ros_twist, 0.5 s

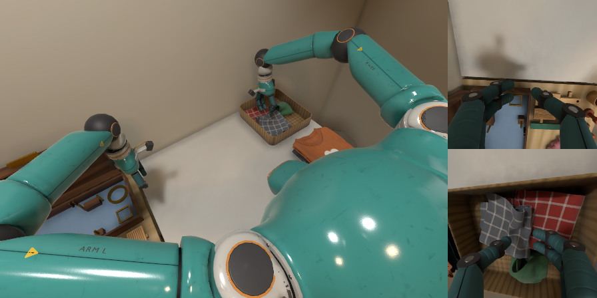R 552 -265 869, -19 -1 -98, 98 0 -19, 35, tips 0 -27 146, 12 25 146, -12 25 147. L 446 336 974, 0 0 -100, -100 -1 0, 27, tips 0 23 145, 12 -21 146, -12 -22 146. Base. Camera 1 254 1545, 55 -27 -79, -53 -85 -8

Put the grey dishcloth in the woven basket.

right_twist: {linear: {x: -0.072, y: -0.021, z: 0.091}, angular: {x: 0.01, y: -0.36, z: 0.00}}
right_gripper: {position: 0.035}
right_thumb: {thumb_x: 0.000, thumb_y: 0.000, thumb_z: 0.000}
right_index: {index_x: 0.000, index_y: 0.000, index_z: 0.000}
right_middle: {middle_x: 0.000, middle_y: 0.000, middle_z: 0.000}
left_twist: {linear: {x: 0.000, y: 0.000, z: 0.000}, angular: {x: 0.00, y: 0.00, z: 0.00}}
left_gripper: {position: 0.027}
left_thumb: {thumb_x: 0.000, thumb_y: 0.000, thumb_z: 0.000}
left_index: {index_x: 0.000, index_y: 0.000, index_z: 0.000}
left_middle: {middle_x: 0.000, middle_y: 0.000, middle_z: 0.000}
cmd_vel: {linear: {x: 0.000, y: 0.000}, angular: {z: 0.000}}
